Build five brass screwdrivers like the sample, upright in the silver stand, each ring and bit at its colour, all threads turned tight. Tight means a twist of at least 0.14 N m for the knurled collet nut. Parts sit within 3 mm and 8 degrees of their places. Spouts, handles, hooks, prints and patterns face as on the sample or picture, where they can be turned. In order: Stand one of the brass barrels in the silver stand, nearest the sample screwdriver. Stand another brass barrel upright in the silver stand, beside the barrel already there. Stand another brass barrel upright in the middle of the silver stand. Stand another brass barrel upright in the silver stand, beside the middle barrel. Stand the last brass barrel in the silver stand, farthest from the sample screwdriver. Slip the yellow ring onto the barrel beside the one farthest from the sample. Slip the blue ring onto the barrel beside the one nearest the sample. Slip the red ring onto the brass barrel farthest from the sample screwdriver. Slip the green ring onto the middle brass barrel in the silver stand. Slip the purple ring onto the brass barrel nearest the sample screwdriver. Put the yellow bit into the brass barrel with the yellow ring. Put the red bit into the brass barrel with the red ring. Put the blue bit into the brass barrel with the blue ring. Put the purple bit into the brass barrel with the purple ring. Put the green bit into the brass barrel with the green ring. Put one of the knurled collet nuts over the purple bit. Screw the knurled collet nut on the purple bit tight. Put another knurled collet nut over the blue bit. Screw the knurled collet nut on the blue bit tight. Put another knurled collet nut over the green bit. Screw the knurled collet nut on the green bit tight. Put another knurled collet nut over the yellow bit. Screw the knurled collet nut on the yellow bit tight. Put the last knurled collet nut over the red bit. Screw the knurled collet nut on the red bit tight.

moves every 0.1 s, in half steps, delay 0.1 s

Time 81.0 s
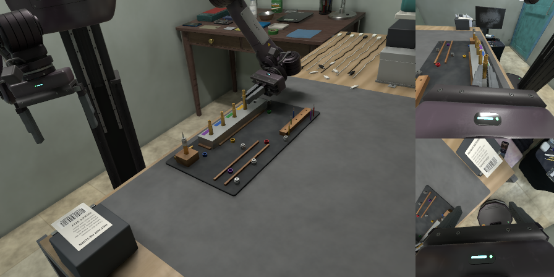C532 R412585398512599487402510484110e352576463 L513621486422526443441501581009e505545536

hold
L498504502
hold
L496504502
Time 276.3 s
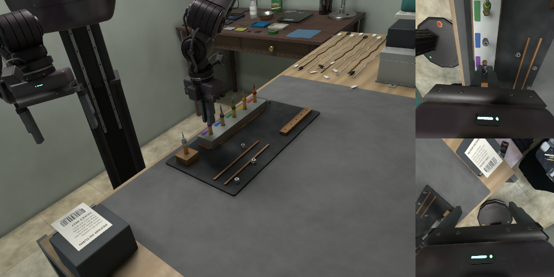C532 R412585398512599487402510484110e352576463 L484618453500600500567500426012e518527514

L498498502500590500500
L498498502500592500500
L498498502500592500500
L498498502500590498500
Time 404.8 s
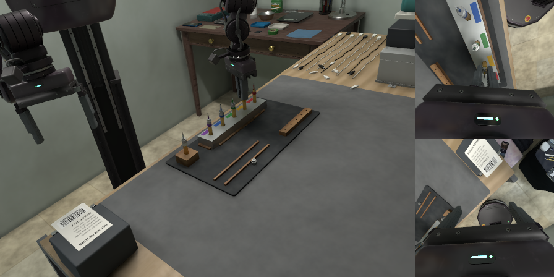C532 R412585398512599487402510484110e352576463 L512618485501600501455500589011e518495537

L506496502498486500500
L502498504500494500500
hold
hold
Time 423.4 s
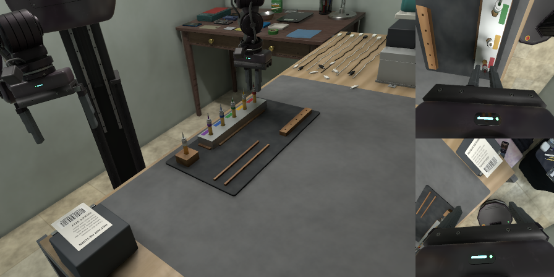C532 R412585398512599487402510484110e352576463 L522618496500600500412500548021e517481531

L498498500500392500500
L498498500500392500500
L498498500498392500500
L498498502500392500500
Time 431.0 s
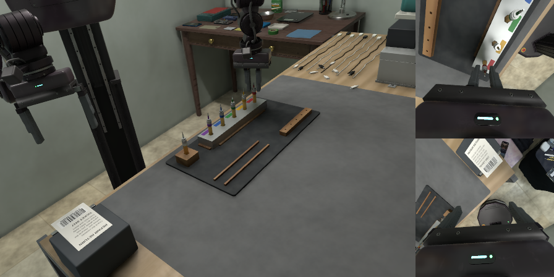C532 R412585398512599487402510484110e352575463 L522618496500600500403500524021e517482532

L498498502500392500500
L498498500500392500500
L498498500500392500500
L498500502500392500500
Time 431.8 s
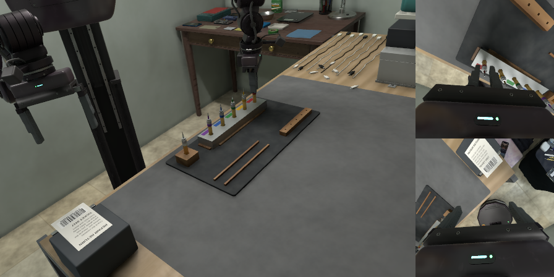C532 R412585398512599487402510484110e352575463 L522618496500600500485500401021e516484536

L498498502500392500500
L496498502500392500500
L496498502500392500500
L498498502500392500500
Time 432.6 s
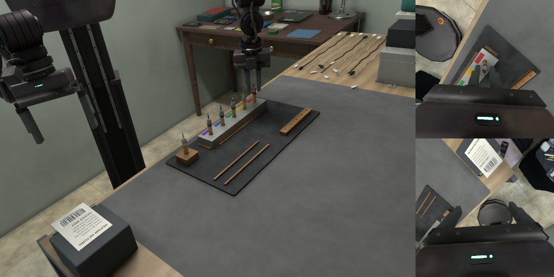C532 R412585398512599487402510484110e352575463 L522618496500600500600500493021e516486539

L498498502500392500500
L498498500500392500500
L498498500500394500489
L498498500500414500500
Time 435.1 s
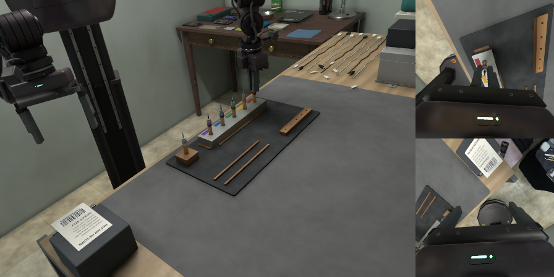C532 R412585398512599487402510484110e352576463 L522618496500600500535500406012e516486538

L498498502500608498500
L498498502500606498500
L498498500500606500500
L498498500500608500500
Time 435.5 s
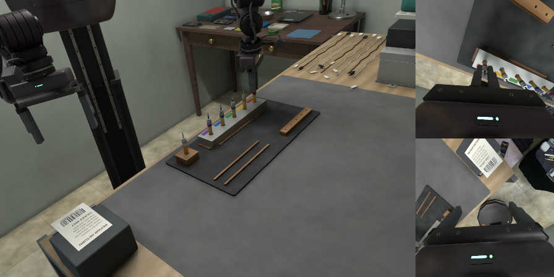C532 R412585398512599487402510484110e352576463 L522618496500600500455500411012e516485536

L498498500500608500500
L498498502500608500500
L498498502500608500500
L498498500500608500500
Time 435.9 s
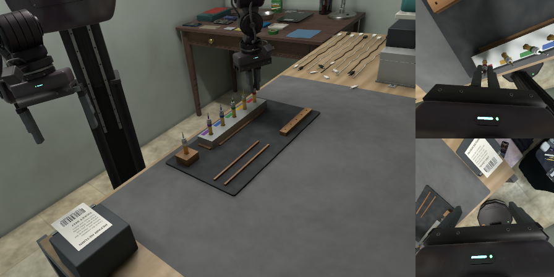C532 R412585398512599487402510484110e352576463 L522618496500600500404500473012e516483534

L498498500500606500500
L498498500500608500500
L498498502500608500500
L498498502500604500500
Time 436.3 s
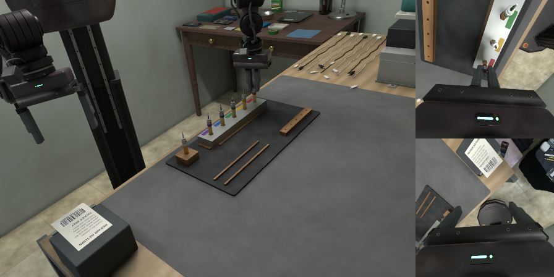C532 R412585398512599487402510484110e352576463 L522618496500600500415500552012e517482531

L496498500500588500500
L496498500500568500509
L498498502500542500500
L498498502498518500500
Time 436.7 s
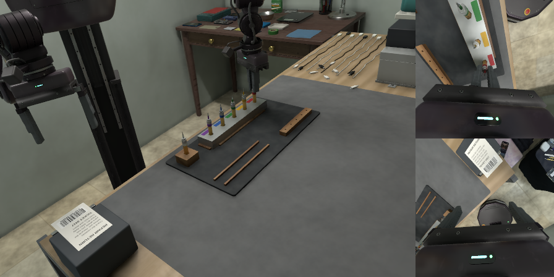C532 R412585398512599487402510484110e352576463 L522618496500600500459500591012e517480528

L498498502500506500500
L496498502
hold
L498498502
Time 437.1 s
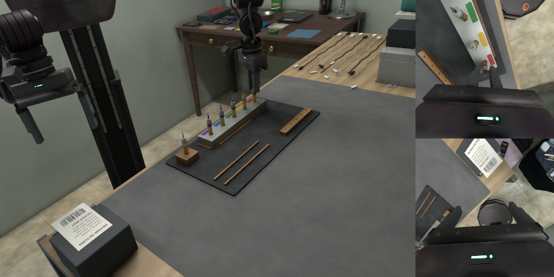C532 R412585398512599487402510484110e352576463 L522618496500600500464500593021e517480528

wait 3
L498498502498466500500
L498498502498428500500
L496498502500408500500
L498498502500398500500
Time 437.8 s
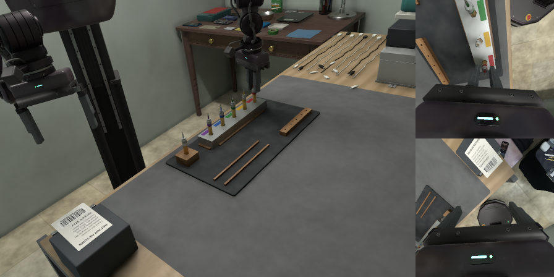C532 R412585398512599487402510484110e352576463 L522618496500600500441500580021e517480529

L498498500500392500500
L498498500500392500500
L498498500500392500500
L498498502500392500500
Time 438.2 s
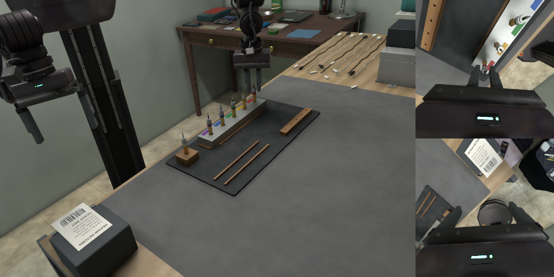C532 R412585398512599487402510484110e352576463 L522618496500600500401500513021e517482532

L498498502500392498500
L498498502500392498500
L498498502500392500500
L498498502500392500500
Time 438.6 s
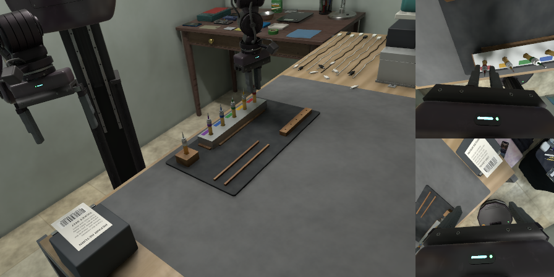C532 R412585398512599487402510484110e352576463 L522618496500600500423500436021e516484534

L498498500500392500500
L498498502500392500500
L498498502500392500500
L498498502500392498500
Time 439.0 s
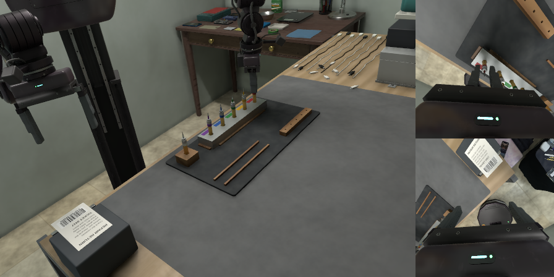C532 R412585398512599487402510484110e352576463 L522618496500600500496500400021e516485536

L498498500500392498500
L496498502500392500500
L498498502498392500500
L498498502498392500500
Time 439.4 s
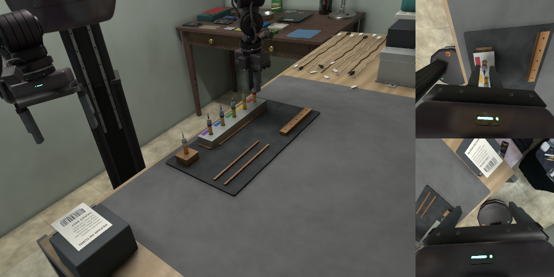C532 R412585398512599487402510484110e352576463 L522618496500600500571500429021e516486538

L498498500500392500500
L496498502500392500500
L498498502500392500500
L498498502500392500500
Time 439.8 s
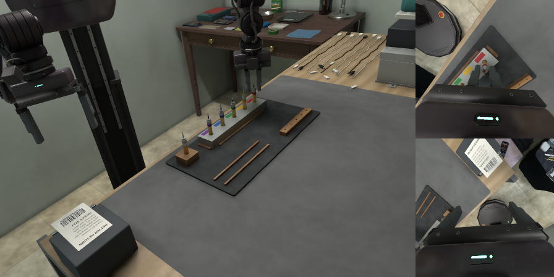C532 R412585398512599487402510484110e352576463 L522618496500600500600500505021e515487539

L498500500500392500500
L498498500500396500489
L498498502500414500500
L498498502500438500500
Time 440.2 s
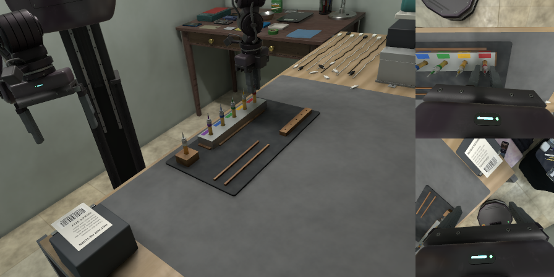C532 R412585398512599487402510484110e352576463 L522618496500600500565500576021e515488540

L498498502500468500500
L498498502500490500500
hold
hold
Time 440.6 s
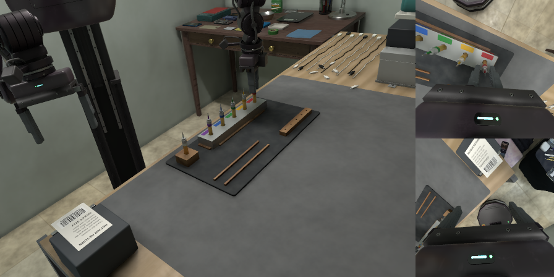C532 R412585398512599487402510484110e352576463 L522618496500600500540500591021e515488541

hold
hold
hold
L498498502498526500497
L498498502498552500500
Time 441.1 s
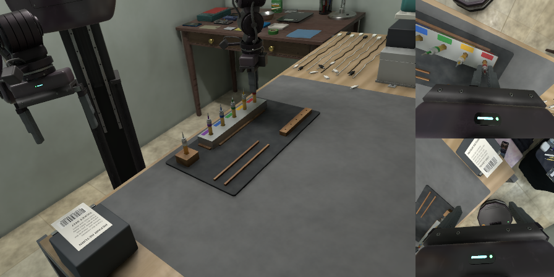C532 R412585398512599487402510484110e352576463 L522618496500600500540500591012e515488541

L498498500500570498500
L498498500500582498500
L498498500500588500500
L498498502500588500500
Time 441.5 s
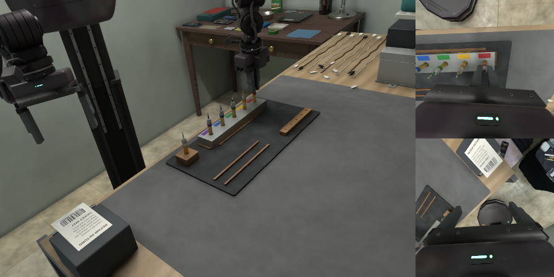C532 R412585398512599487402510484110e352576463 L522618496500600500580500560012e515487540

L498498502500588500500e500504502
L498498502500588498500
L498498502500588498500
L498498502500586500500
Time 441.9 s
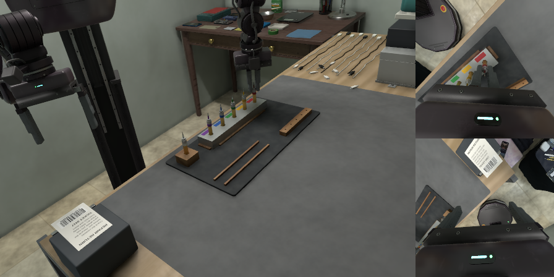C532 R412585398512599487402510484110e352576463 L522618496500600500600500497012e515487540

L498498500500572500500
L498498500500554500500
L498498500500532498500
hold
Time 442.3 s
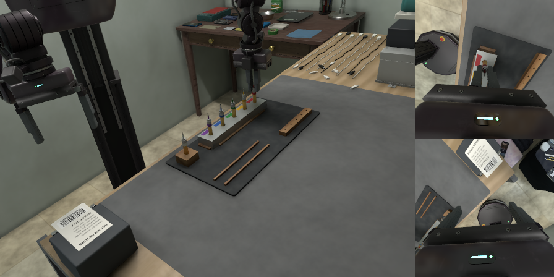C532 R412585398512599487402510484110e352576463 L522618496500600500584500445012e516486539

hold
L498498502500530500500
L498498502500560500500
L498498502500568500500
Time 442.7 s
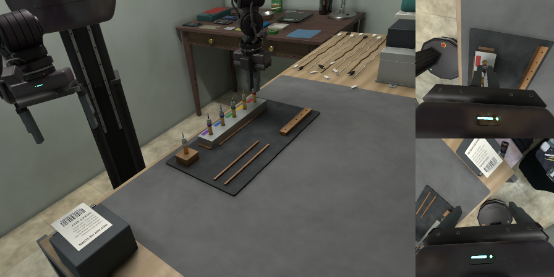C532 R412585398512599487402510484110e352576463 L522618496500600500575500434012e516486538

L498498500500562500500
L498498500500538500496
L496498502500512500508
hold
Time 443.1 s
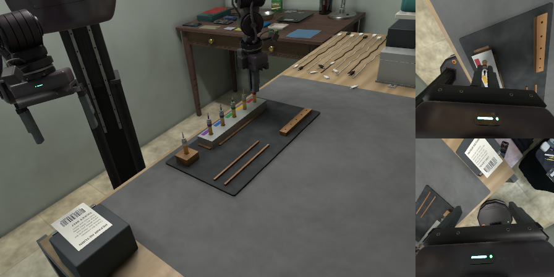C532 R412585398512599487402510484110e352576463 L522618496500600500541500409012e516486537

hold
hold
hold
hold
L498498502500500500490
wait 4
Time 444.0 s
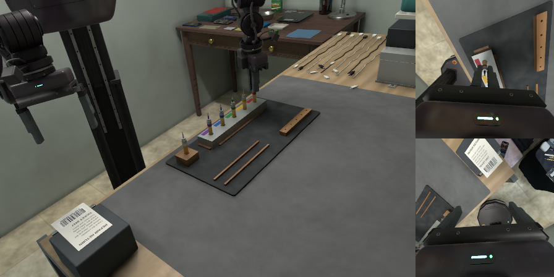C532 R412585398512599487402510484110e352576463 L522618496500600500541500409012e516486537

hold
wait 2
L496498498500508500500
L496500494500524500500
L495500492500544500500
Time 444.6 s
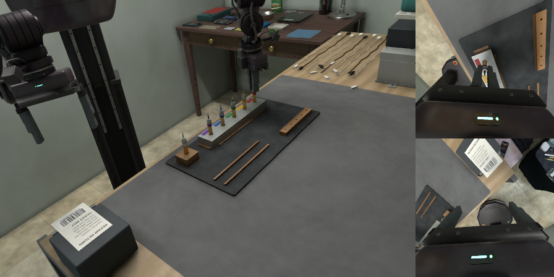C532 R412585398512599487402510484110e352576463 L522618496500600500537500407011e516486537

L495500492498564500500
L496500494498578500500
L496500494498586500500
L494500494498592500500
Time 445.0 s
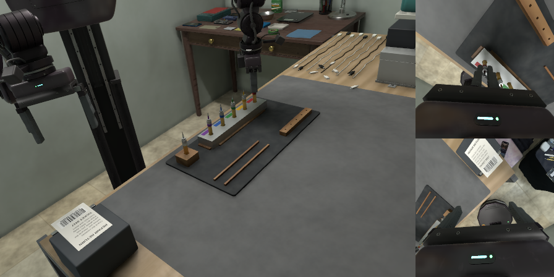C532 R412585398512599487402510484110e352576463 L522618496501600501488501401011e516486537

L494500494498594502500
L494500494498586502500
L494500494498570500500
L490500495498554500500
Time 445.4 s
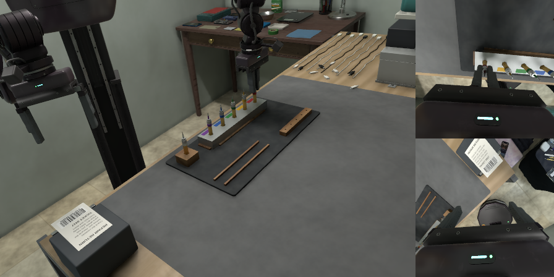C532 R412585398512599487402510484110e352576463 L522618496501600501430501429011e516485535

L482500497498544502500
L480500499498550502500
L482500499498568504500
L482500497500586504500
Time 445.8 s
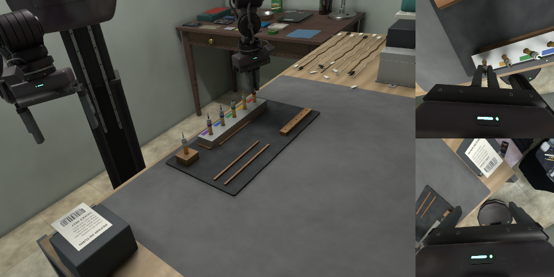C532 R413585398512599487402509484110e352576463 L521618496502600501408502461011e516484534

L482500495500596504500
L482500495500602504500
L480500495500604504500e502504498
L480500495500602504500e502504498
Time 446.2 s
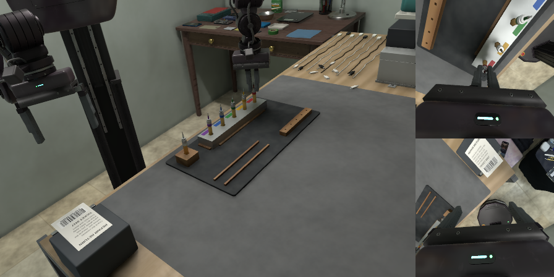C532 R412585398511599487402509484110e352576463 L521618496502600501405502532011e517482532

L484500497500600506500e503500492
L486500497500592506500
L484500497500576504500
L486500497500546504500
